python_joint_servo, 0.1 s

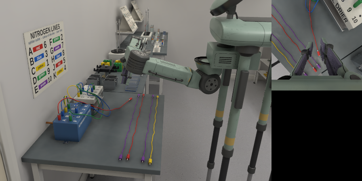R joints -22 107 83 107 -94 -105 40, 667 -200 909, 22 25 -94, 82 -58 4, 22. Torso joints 597. Base. Camera 417 1201 1443, 12 -91 -38, -99 -14 1
arm.servo_j([-0.383, 1.860, 1.453, 1.873, -1.635, -1.832, 0.704])
arm.gripper.move(0.022)
torso.move(0.597)
base.move(0.000, 0.000, 0.000)

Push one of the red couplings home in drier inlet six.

arm.servo_j([-0.346, 1.837, 1.471, 1.812, -1.739, -1.735, 0.577])
